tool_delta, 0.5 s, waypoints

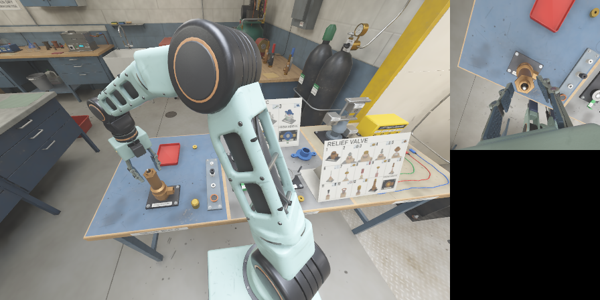R -299 481 352, 0 100 0, 66 0 75, 61. Base. Camera 1576, 0 72 70, 100 0 0

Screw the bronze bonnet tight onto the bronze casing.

R500500500500500501471 B500500500
